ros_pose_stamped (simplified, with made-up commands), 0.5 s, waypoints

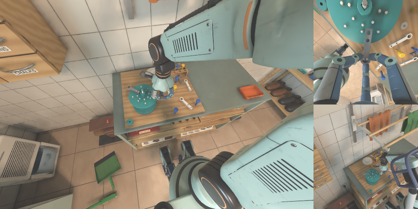R 340 94 158, 0 -1 -100, 43 -90 1, 20, tips 0 -17 146, 14 9 146, -17 10 146. Base. Camera 53 194 596, 48 -12 -87, -25 -97 0
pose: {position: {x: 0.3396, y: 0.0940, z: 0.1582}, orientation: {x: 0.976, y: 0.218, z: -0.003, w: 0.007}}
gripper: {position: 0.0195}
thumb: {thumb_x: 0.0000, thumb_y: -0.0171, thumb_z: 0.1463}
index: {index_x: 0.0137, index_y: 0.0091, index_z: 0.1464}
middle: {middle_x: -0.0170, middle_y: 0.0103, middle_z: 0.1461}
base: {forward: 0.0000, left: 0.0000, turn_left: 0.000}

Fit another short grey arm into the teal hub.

pose: {position: {x: 0.3319, y: 0.1124, z: 0.1462}, orientation: {x: 0.973, y: 0.230, z: -0.004, w: 0.001}}
gripper: {position: 0.0046}
thumb: {thumb_x: 0.0000, thumb_y: -0.0069, thumb_z: 0.1417}
index: {index_x: 0.0011, index_y: 0.0006, index_z: 0.1393}
middle: {middle_x: -0.0056, middle_y: 0.0033, middle_z: 0.1407}
base: {forward: 0.0002, left: 0.0000, turn_left: 0.000}
